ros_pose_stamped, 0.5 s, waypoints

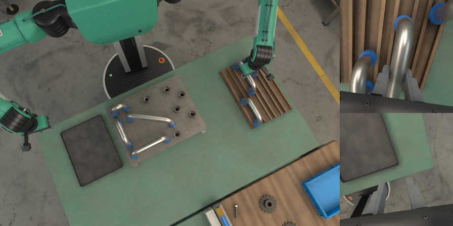R 432 -441 1038, -1 0 -100, 0 -100 0, 35. L 431 514 942, 0 0 -100, 14 -99 0, 24. Base. Camera 771 20 2081, -23 6 -97, 30 95 -1
right_pose: {position: {x: 0.4319, y: -0.4410, z: 1.0380}, orientation: {x: 1.000, y: -0.002, z: -0.007, w: 0.002}}
right_gripper: {position: 0.0352}
left_pose: {position: {x: 0.4311, y: 0.5144, z: 0.9417}, orientation: {x: 0.997, y: 0.072, z: -0.001, w: 0.001}}
left_gripper: {position: 0.0244}
base: {forward: 0.0000, left: 0.0000, turn_left: 0.000}

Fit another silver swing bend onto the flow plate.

right_pose: {position: {x: 0.4318, y: -0.4409, z: 1.0381}, orientation: {x: 1.000, y: -0.002, z: -0.007, w: 0.001}}
left_pose: {position: {x: 0.4321, y: 0.5010, z: 1.0029}, orientation: {x: 0.997, y: 0.080, z: -0.002, w: 0.001}}
left_gripper: {position: 0.0004}
